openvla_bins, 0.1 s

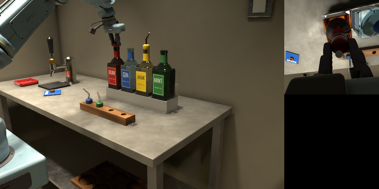R -132 -242 1108, 18 88 45, 75 17 -63, 27. Base. Camera 343, -1 -96 -28

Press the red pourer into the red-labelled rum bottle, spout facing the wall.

128 128 128 128 128 127 163 128 128 128
